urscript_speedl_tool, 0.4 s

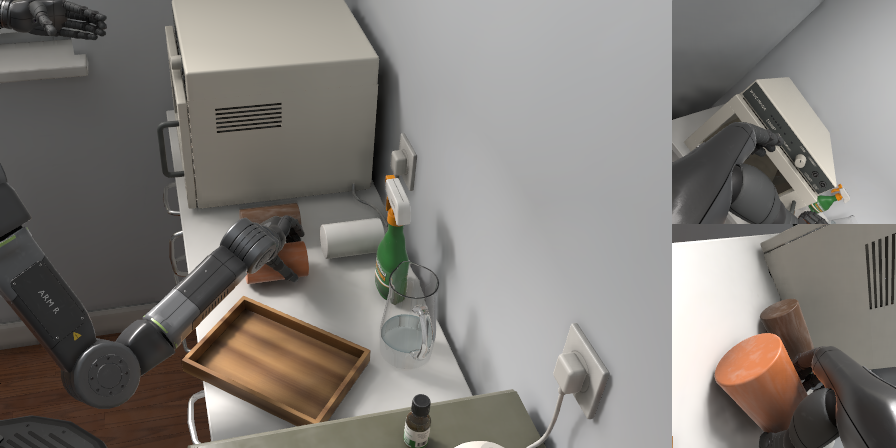R -60 993 1137, 49 84 24, -23 -14 96, 62, tips 15 8 125, 21 84 126, 4 86 126, -12 84 122, -28 82 109. L -487 676 1458, 79 8 -61, -60 -15 -79, 96, tips 15 12 123, 21 -106 124, 4 -106 125, -13 -107 122, -28 -104 102. Camera 1027, 2 62 78, 100 -3 0

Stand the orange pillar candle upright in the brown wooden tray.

speedl(in_tool([0.000, 0.009, -0.079, -0.03, 0.00, -0.13]), a=5) # right
rq_move(129) # right
set_thumb([0.000, 0.000, 0.000]) # right
set_index([0.000, 0.000, 0.000]) # right
set_middle([0.000, 0.000, 0.000]) # right
set_ring([0.000, 0.000, 0.000]) # right
set_little([0.000, 0.000, 0.000]) # right
speedl(in_tool([0.000, -0.001, 0.000, 0.00, 0.00, 0.00]), a=5) # left
rq_move(0) # left
set_thumb([0.000, 0.000, 0.000]) # left
set_index([0.000, 0.000, 0.000]) # left
set_middle([0.000, 0.000, 0.000]) # left
set_ring([0.000, 0.000, 0.000]) # left
set_little([0.000, 0.000, 0.000]) # left
